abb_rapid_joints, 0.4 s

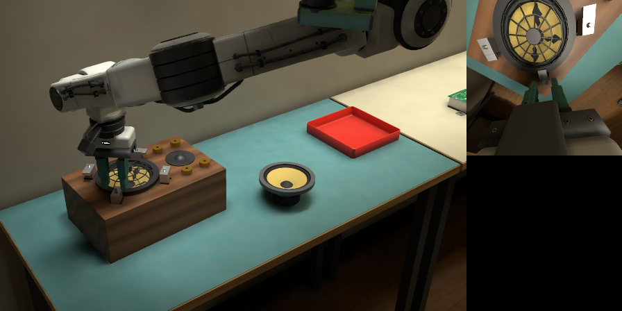R joints -45 85 113 75 -91 -67 48, 862 56 972, 0 0 -100, -98 -19 0, 29. Torso joints 575. Base. Camera 329 967 1650, 25 -82 -51, -96 -29 0
MoveAbsJ [-44.6,84.5,112.7,74.5,-90.6,-66.7,48.4], vmax, fine, tool0;
g_MoveTo 29.2;
Set_torso [574.6];
Set_base [0.0,0.0,0.0];

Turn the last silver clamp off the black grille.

MoveAbsJ [-44.0,82.0,113.2,72.2,-89.3,-65.5,49.3], vmax, fine, tool0;
g_MoveTo 9.2;
